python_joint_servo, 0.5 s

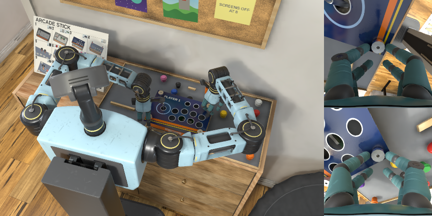R joints 82 69 -86 102 86 -86 68, 469 -339 88, 0 0 -100, 82 -57 0, 27, tips 19 -22 131, 19 21 131, -19 18 130, -19 -19 130. L joints 94 9 -99 104 -89 80 -69, 349 -53 89, 0 0 -100, -96 -26 0, 27, tips 19 21 131, 19 -23 131, -19 -18 130, -19 18 130. Torso joints 807. Base. Camera -392 -354 1227, 57 17 -81, 26 -96 -1
right.servo_j([1.431, 1.196, -1.509, 1.778, 1.504, -1.509, 1.194])
right.gripper.move(0.027)
right.move_thumb(0.019, -0.022, 0.131)
right.move_index(0.019, 0.021, 0.131)
right.move_middle(-0.019, 0.018, 0.130)
right.move_ring(-0.019, -0.019, 0.130)
left.servo_j([1.640, 0.151, -1.736, 1.821, -1.546, 1.405, -1.211])
left.gripper.move(0.027)
left.move_thumb(0.019, 0.021, 0.131)
left.move_index(0.019, -0.023, 0.131)
left.move_middle(-0.019, -0.018, 0.130)
left.move_ring(-0.019, 0.018, 0.130)
torso.move(0.807)
base.move(0.000, 0.000, 0.000)

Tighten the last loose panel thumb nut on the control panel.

right.servo_j([1.451, 1.118, -1.521, 1.671, 1.505, -1.513, -0.210])
right.move_thumb(0.019, -0.023, 0.131)
right.move_middle(-0.019, 0.021, 0.131)
right.move_ring(-0.019, -0.021, 0.131)
left.servo_j([1.665, 0.081, -1.750, 1.802, -1.524, 1.381, 0.209])
left.gripper.move(0.028)
left.move_index(0.019, -0.022, 0.131)
left.move_middle(-0.019, -0.022, 0.131)
left.move_ring(-0.019, 0.021, 0.131)
torso.move(0.806)
